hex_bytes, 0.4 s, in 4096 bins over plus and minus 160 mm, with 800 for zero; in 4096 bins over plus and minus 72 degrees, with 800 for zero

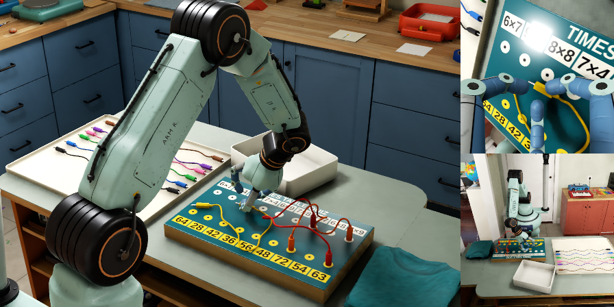R 18 805 1215, -38 87 32, 67 50 -55, 24, tips 0 -20 133, 17 10 132, -17 10 132. Base. Camera 1669, -1 49 87, 100 2 0

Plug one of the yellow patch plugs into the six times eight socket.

7F181780D8027646ECD52800800800800800800800800800800800800
